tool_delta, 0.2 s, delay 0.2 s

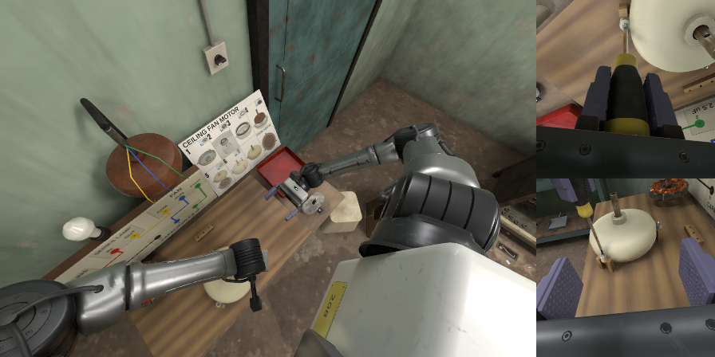R 35 674 215, -73 9 -68, -68 0 73, 94. L -48 655 33, 0 100 0, -100 0 0, 29. Base. Camera 1675, 0 90 44, 100 0 0

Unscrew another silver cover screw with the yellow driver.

R500500500 L500500505500500501471 B500500500
